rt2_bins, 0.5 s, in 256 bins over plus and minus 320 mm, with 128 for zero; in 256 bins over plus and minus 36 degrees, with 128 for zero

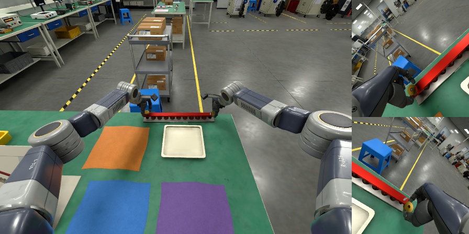R 724 -204 72, 0 0 -100, 100 -2 0, 13, tips 15 28 124, 15 66 125, 7 45 62, -10 43 56, -22 42 51. L 750 162 56, 0 0 -100, -99 17 1, 14, tips 2 -27 125, 27 -68 126, 7 -44 70, -10 -41 62, -22 -40 56. Base. Head 0 43. Camera 118 0 610, 73 0 -68, 0 -100 0

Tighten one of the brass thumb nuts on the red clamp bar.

0 128 128 128 128 128 128 255 128 128 128 128 128 128 128 128 128 128 128 128 128 128 128 128 128 128 128 128 128 255 130 122 127 126 134 127 128 128 128 128 128 128 128 128 128 128 128 128 128 128
